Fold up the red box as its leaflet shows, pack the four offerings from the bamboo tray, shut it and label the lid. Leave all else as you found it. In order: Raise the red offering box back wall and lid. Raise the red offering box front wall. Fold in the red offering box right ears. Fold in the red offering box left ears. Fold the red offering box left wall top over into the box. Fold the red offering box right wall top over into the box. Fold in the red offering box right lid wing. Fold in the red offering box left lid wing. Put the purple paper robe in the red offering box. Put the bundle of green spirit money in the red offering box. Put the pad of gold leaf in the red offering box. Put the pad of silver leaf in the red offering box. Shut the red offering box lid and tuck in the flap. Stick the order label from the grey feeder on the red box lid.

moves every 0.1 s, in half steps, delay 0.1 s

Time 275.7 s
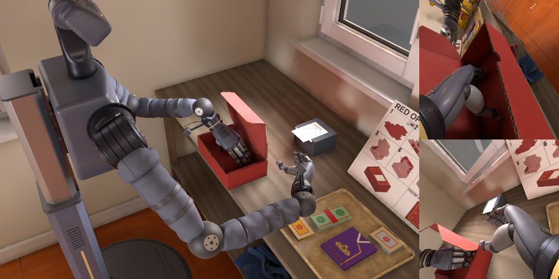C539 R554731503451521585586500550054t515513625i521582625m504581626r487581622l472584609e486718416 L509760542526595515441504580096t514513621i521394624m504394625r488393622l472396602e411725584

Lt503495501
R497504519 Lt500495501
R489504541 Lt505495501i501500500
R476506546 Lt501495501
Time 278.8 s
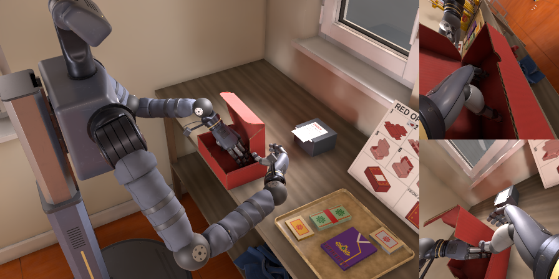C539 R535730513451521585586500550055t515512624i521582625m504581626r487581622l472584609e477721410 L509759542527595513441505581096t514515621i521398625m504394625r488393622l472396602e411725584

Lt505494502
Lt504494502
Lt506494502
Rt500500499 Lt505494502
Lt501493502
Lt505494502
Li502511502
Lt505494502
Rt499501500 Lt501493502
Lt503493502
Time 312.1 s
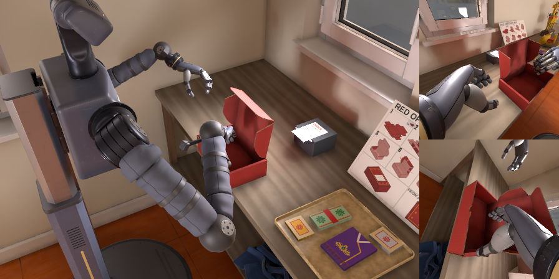C539 R503732516533594507497494600090t515494624i521599625m504599625r488600622l472598606e493711415 L480718592520583447402517491044t515483625i521424626m504424625r488423622l472421609e374713603

R525472406510558520500 L488506475561492506500
R544478416509558518500 L492510480560490504500e504496505
R558482425509558518500 L493508483557490503500e514506499
R563484427509558518500 L496504489536494503500
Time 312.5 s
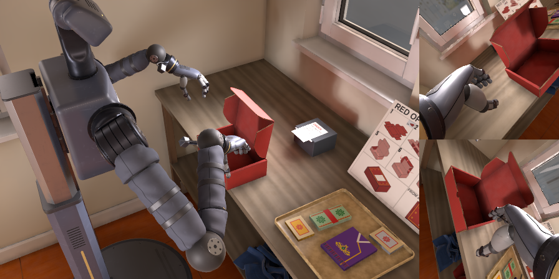C539 R509727497521598503540489591090t515494624i521599625m504599625r488600622l472598606e487706398 L477719588518598490402517492044t515483625i521424626m504424625r488423622l472421609e372708606

R563484427511558517500 L499500496513498501500
R563484427510558515500
R559484433509552516500
R537490457506532510500
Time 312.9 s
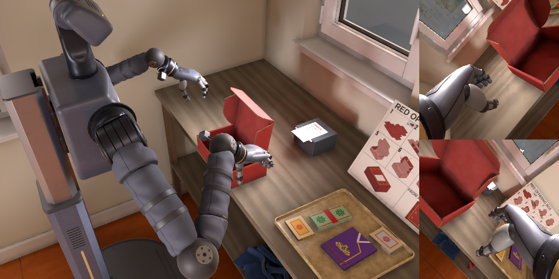C539 R523723481510599504576490565090t515494624i521599625m504599625r488600622l472598606e483699388 L476720588517598501402517492044t515483625i521424626m504424625r488423622l472421609e373709606

R514498486501512504500
hold
hold
hold
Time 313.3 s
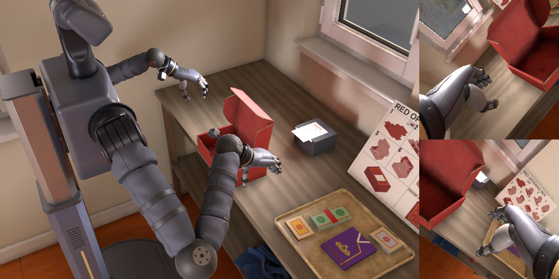C539 R526722477506600505582492557090t515494624i521599625m504599625r488600622l472598606e482697385 L476720588517598501402517492044t515483625i521424626m504424625r488423622l472421609e373709606

hold
R499500498
R497498497 L497498499
L495496498
hold
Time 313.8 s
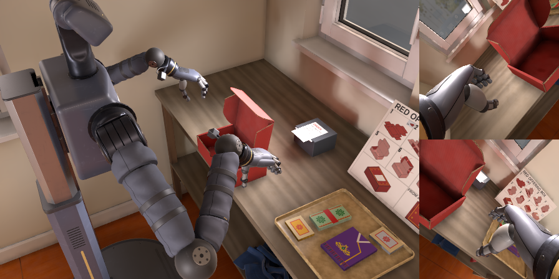C539 R526722477507600505582492557090t515494624i521599625m504599625r488600622l472598606e482696385 L476719588517598501402517492044t515483625i521424626m504424625r488423622l472421609e373709606

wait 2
Rt500499500i500501500
Rt500493499i500508497m500504499r500501499
Rt499484494i500519491m500514494r500509496l499505497
Rt499476488i500521488m500522490r500520491l498514491
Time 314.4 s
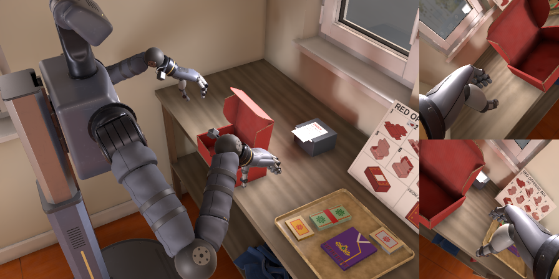C539 R526722477507600505582492557093t515493624i521601625m504600625r488600622l472598606e482696385 L476719588517598501402517492044t515483625i521424626m504424625r488423622l472421609e373709606

Rt501477485i500519487m500523487r500523488l498522484
Rt501484487i500514489m500514491r500521487l498522481
Rt500493492m500511492l499514487
Rt500497496r500507495
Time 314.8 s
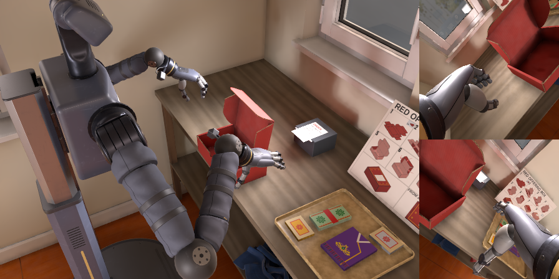C539 R526722477507600505582492557096t515466610i521625611m504625613r488624610l471617593e482696385 L476719588517598501402517492044t515483625i521424626m504424625r488423622l472421609e373709606

Rt500499499m500504497r500503498l499504496
R512502491500510500500t500505505i500493506m500492507r500493506l501492508
R538510472501536502500t500512510i500488510m500488510r500488510l502489511
R561516454501558502500i500488510m500488510r500487510l501489510
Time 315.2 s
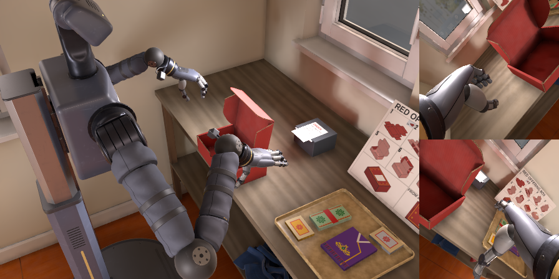C539 R527722476507600505583492555096t515464607i521628608m504629610r488629606l470621588e482696385 L476719588517598501402517492044t515483625i521424626m504424625r488423622l472421609e373709606

R572518448501566502500t500510507i500488509m500488508r500488508l500495504
R574516447501568502500t500506504i500494504m500494504r500494504l500497502
R572516448500568504500t500504502i500494503m500494503r500495503
R571516446500568504500t500504502
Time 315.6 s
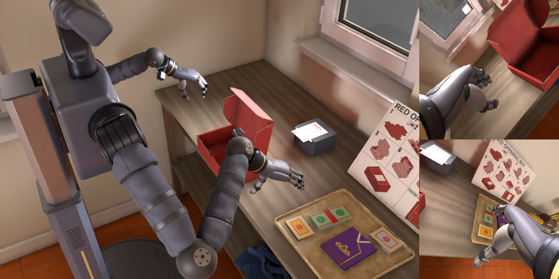C539 R541726466506600503599493511096t515477617i521614620m504614621r488614618l472610598e482702390 L476719588517598501402517492044t515483625i521424626m504424625r488423622l472421609e373709606

R574516447501568502500t500503502m500499500
R574516447501566502500t500504501i500493503m500496501
R572516448499566503500t500497498i500500501m500500501
R574518447499568503500t500501500i500501500
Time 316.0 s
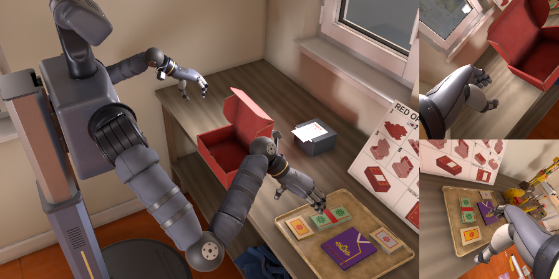C539 R556730454504600501593497462096t515482620i521610622m504611622r488612619l472609598e487708400 L476719588517598501402517492044t515483625i521424626m504424625r488423622l472421609e373709606

R574520447499568503500m500502500
R576526448499564503500e543490558
R583540449499554503500
R586556457500540500500
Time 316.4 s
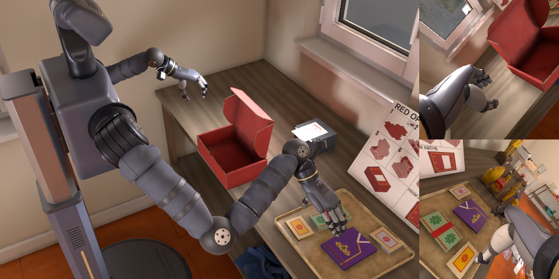C539 R572734442501600500563499423096t515483620i521611622m504612623r488612619l472609598e495708413 L476719588517598501402517492044t515483625i521424626m504424625r488423622l472421609e373709606

R578568469499522498500
R561562480
R533534491
hold
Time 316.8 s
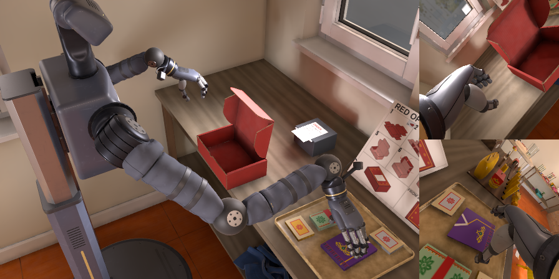C539 R588748435499600499547500412096t515483620i521611622m504612623r488612619l472609598e502705424 L476719588517598501402517492044t515483625i521424626m504424625r488423622l472421609e373709606

R500500500
hold
R503510501
R506532504500498500500
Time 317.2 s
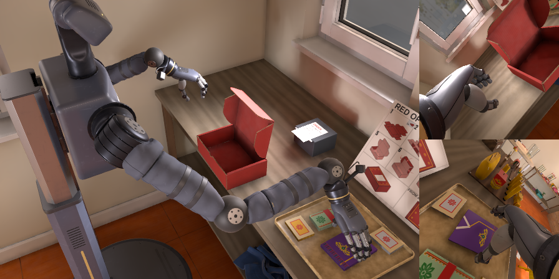C539 R589749435500600499547499412096t515483620i521611622m504612623r488612619l472609598e503705425 L476719588517598501402517492044t515483625i521424626m504424625r488423622l472421609e373709606

R505546507500496500500
R504542505
R501528502t500504502i500494503m500494502r500495503l500495504 L500500500
R500512500
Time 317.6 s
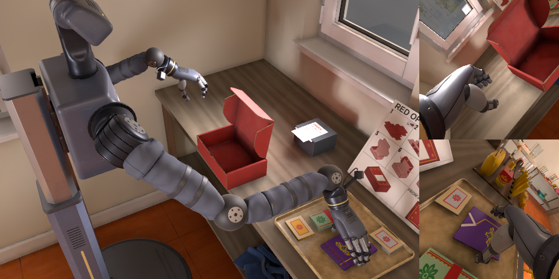C539 R590757436500600499549499413096t515483620i521611622m504612623r488612619l472609598e502706428 L476719588517598501402517492044t515483625i521424626m504424625r488423622l472421609e373709606

Rt500504502i500494503m500494502r500495502
Rt500502502i500495502m500496501r500494501l500496503
Rt500502501i500496501m500495500r500495500
Rt500503501i500496500m500495500r500495500l500496502
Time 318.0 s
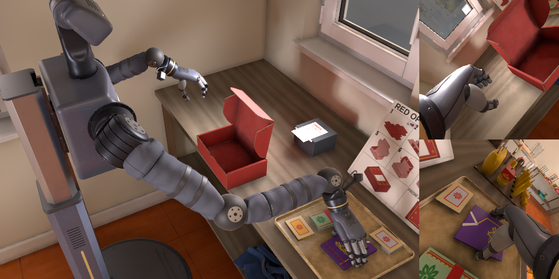C539 R590758436501600499549499413096t515487622i521604625m504605625r488605622l472604602e502707428 L476719588517598501402517492044t515483625i521424626m504424625r488423622l472421609e373709606

Rt500507502i500499500m500495500r500496500l500496502
Rt500503501i500503499m500494500r500495500l500495502
Rm500495500r500495500l500495502
Rt500507502i500502499m500499500r499500500l500501499
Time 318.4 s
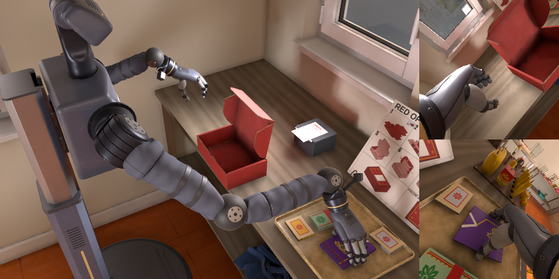C539 R590758436501600499549499413096t515487622i521601626m504600625r488600622l473596607e502707428 L476719588517598501402517492044t515483625i521424626m504424625r488423622l472421609e373709606

Rt500513504i500499501r500499500
Rt500517505i500497501m500498501
R498490501i500496501m500496501
R496462501t499513503m500494500r500496501
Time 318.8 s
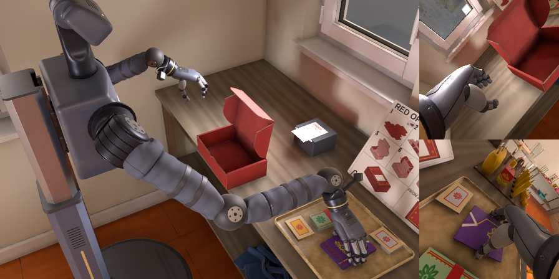C539 R590758436501600499549499413096t515490623i521602625m504601625r488600621l474593608e502707428 L476719588517598501402517492044t515483625i521424626m504424625r488423622l472421609e373709606

R487436510i500494502
R469418525
R447420541500492500500e491504471
R430436556501480502500e479512463
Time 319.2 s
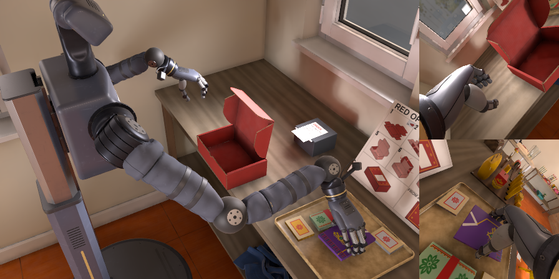C539 R587746438501600499549499413096t515490624i521601626m504600625r487599622l474593608e502706425 L476719588517598501402517492044t515483625i521424626m504424625r488423622l472421609e373709606

R413458567501464502500
R401480576501450502500
R395496581499442503500
R392502584499438503500e462518464
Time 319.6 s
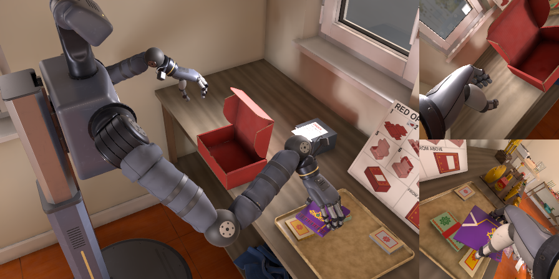C539 R569736452501600499569499427096t515490624i521601626m504600625r487599622l474593607e495710417 L476719588517598501402517492044t515483625i521424626m504424625r488423622l472421609e373709606

R392502586501436502500
R393502584501436502500
R392502584501436502500t498513503i500496501r501498500
R392500584501438502500
